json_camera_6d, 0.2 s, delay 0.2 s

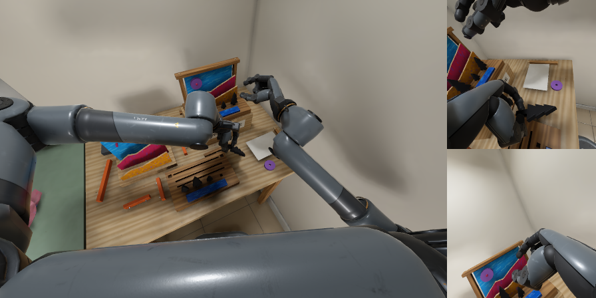R 74 -191 526, -80 -19 56, 38 -89 25, 12, tips 17 26 123, 25 66 125, 6 44 75, -13 40 66. L 23 -4 583, 12 79 61, -39 60 -70, 0, tips 16 -36 107, 25 -55 109, 6 -45 64, -13 -42 57. Base. Head -4 57. Camera 638, 0 -54 -84
{"right": {"position": [0.074, -0.191, 0.526], "rotation": [-0.455, -0.419, -0.786, 0.384, -0.888, 0.251], "gripper": 0.012, "thumb": [0.017, 0.026, 0.123], "index": [0.025, 0.066, 0.125], "middle": [0.006, 0.044, 0.075], "ring": [-0.013, 0.040, 0.066]}, "left": {"position": [0.023, -0.004, 0.583], "rotation": [0.913, 0.156, -0.377, -0.391, 0.596, -0.701], "gripper": 0.000, "thumb": [0.016, -0.036, 0.107], "index": [0.025, -0.055, 0.109], "middle": [0.006, -0.045, 0.064], "ring": [-0.013, -0.042, 0.057]}, "base": [0.000, 0.000, 0.000], "head": [-0.076, 1.003]}

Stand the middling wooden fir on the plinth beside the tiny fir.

{"right": {"position": [0.052, -0.133, 0.515], "rotation": [-0.331, -0.267, -0.905, 0.162, -0.961, 0.225], "gripper": 0.012, "thumb": [0.017, 0.026, 0.123], "index": [0.025, 0.066, 0.125], "middle": [0.006, 0.044, 0.075], "ring": [-0.013, 0.040, 0.066]}, "left": {"position": [-0.017, -0.017, 0.551], "rotation": [0.947, -0.055, -0.316, -0.257, 0.459, -0.850], "gripper": 0.000, "thumb": [0.018, -0.043, 0.104], "index": [0.024, -0.047, 0.104], "middle": [0.006, -0.045, 0.064], "ring": [-0.013, -0.041, 0.057]}, "base": [0.000, 0.000, 0.000], "head": [-0.076, 1.003]}
